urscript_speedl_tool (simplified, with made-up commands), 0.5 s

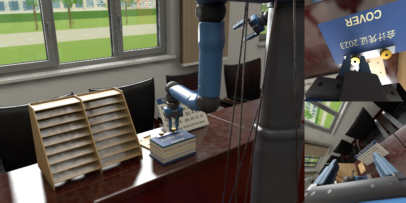R 494 153 1733, -73 51 44, 66 69 29, 94. L 93 623 1498, 0 100 0, -99 0 -16, 25. Base. Camera 1509, -1 30 95, 100 3 0

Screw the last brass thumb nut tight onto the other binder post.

right: speedl(in_tool([0.000, 0.000, 0.000, 0.00, 0.00, 0.00]), a=5)
right: rq_move(0)
left: speedl(in_tool([0.000, 0.000, 0.000, 0.00, 0.00, 0.79]), a=5)
left: rq_move(203)
set_base([0.000, 0.000, 0.000])
